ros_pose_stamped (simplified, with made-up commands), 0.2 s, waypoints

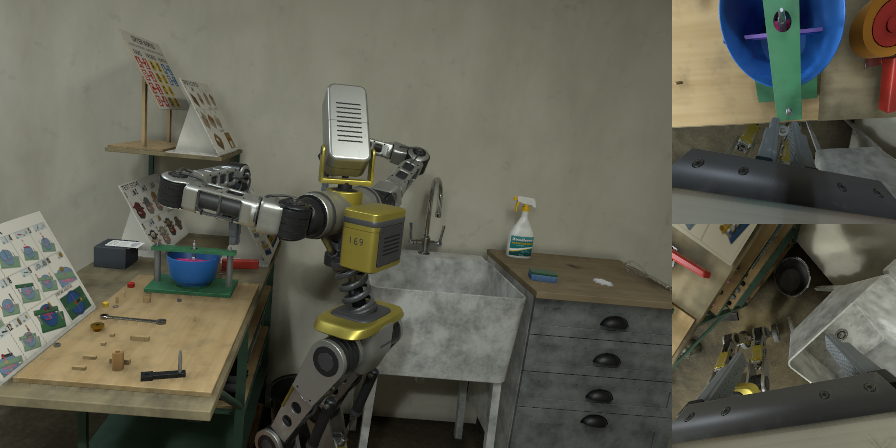R 308 -349 298, 0 0 -100, 0 -100 0, 110. L 364 98 179, 0 0 -100, 31 -95 0, 15. Base. Camera -757 1244 580, 54 -82 -20, -82 -56 9
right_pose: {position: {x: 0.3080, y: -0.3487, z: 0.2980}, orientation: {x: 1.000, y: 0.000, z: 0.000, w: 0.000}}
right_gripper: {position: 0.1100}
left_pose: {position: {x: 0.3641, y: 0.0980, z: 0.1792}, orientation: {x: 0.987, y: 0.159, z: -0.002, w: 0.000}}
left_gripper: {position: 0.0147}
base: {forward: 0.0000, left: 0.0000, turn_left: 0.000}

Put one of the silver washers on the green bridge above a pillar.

left_pose: {position: {x: 0.3726, y: 0.0989, z: 0.1767}, orientation: {x: 0.987, y: 0.159, z: -0.002, w: 0.000}}
left_gripper: {position: 0.0000}
base: {forward: 0.0001, left: 0.0000, turn_left: 0.000}
